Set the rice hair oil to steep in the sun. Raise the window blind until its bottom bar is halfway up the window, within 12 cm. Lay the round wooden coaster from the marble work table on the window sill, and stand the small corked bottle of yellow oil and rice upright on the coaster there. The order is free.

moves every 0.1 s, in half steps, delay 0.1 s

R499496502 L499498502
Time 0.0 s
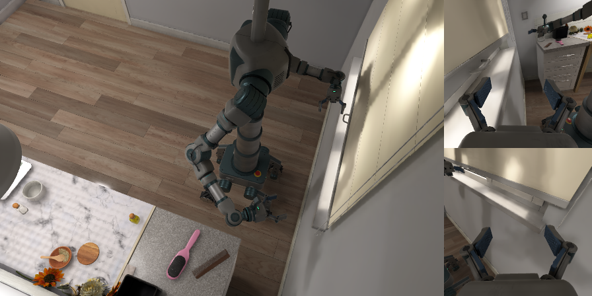C561 R561828361596507527528473408096e470801412 L635829486469508405408524532096e577816565

B498498499
B494491496
B487482492
R492500497 B481473488
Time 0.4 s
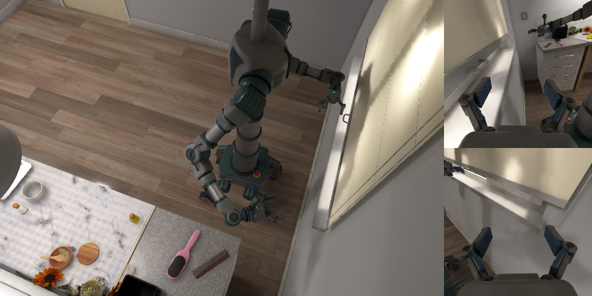C561 R559827360596507527528473408096e469801411 L633829485468507405408523533096e576816564

B474466484
B469459480
B465454478
B462450476
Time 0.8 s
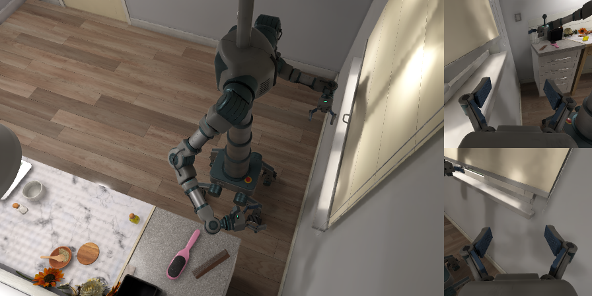C561 R536827347597507522523473407096e451801404 L617829468463508407410523537096e566816552

B460448474
B459447474
B459447474
B459448475
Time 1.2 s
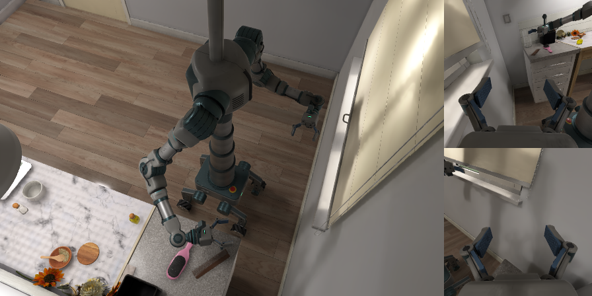C561 R502828331599507514516473405096e422801395 L591829445456508410413523544096e548816533

B462451476
B466455478
L503498507 B470461481
B475467484
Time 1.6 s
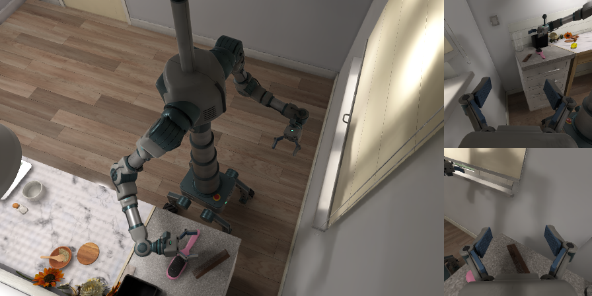C561 R469828319600506507509473404096e394801389 L566828426450508414417524550096e529816518

B482475488
B488484492
B494493497
hold
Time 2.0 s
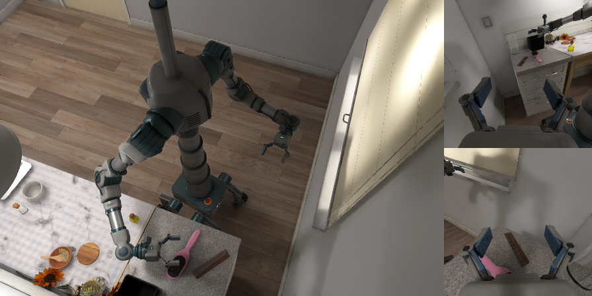C561 R454828314600506504506473404096e378801387 L554828419448508415418524553096e519816510

hold
hold
hold
hold
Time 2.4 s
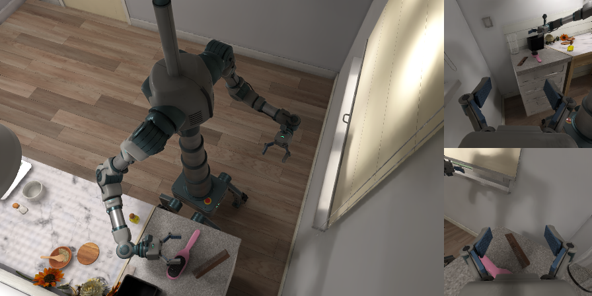C561 R455827316600507504506473404096e378801387 L556829420448508415418523552096e518816510

R506496502501500503460 L500496500502496501484 B500500500
R519490511501498506460 L510494507502492501500
R542478524501496510460 L524492518503486502500
R561470534502494516460 L535490526506478506500
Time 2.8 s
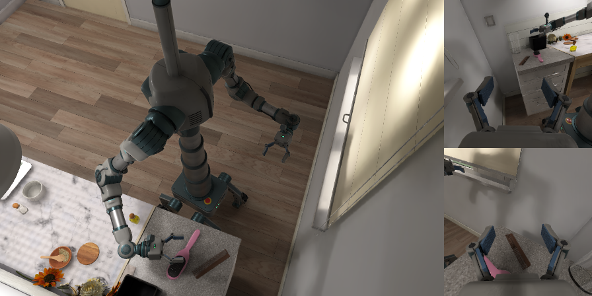C561 R458827316599509505508474404078e378801386 L557828420451508413416522549083e517816511

R579462544503492521465 L545488533509470508500
R589460548502490523500 L550486536509466508500
R593456548502490523500 L555486537509464508500
R594456547503490524500 L556486538510464509500
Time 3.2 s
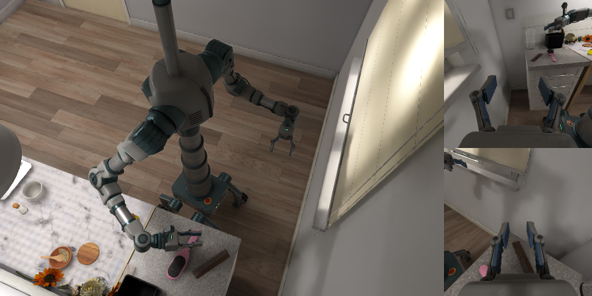C561 R476819325596524512518477404034e374797382 L567826427471512405406515531080e514815517

R594458547503490524500 L555484537510464509500
R593458548503492524500 L555484537509464508500e479498520
R593456548503492524500 L555486537509462508500
R593454548503490524500e562480380 L555486537510462509500
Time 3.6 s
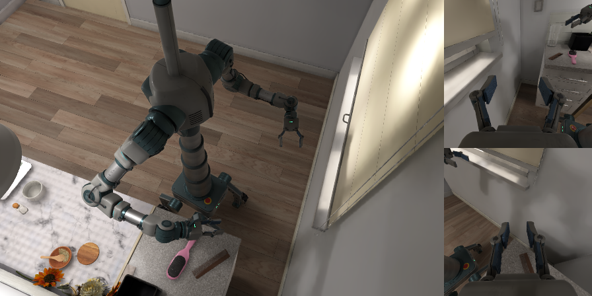C561 R496811335589541519528484405034e374790362 L579823435496519402400507506080e511814523

R594454547503490524500 L555486537510464509500
R592456545503490524500 L555486540509464508500
R591456544502492523500 L555486540509464508500
R590456546502492523500 L554484539509464508500
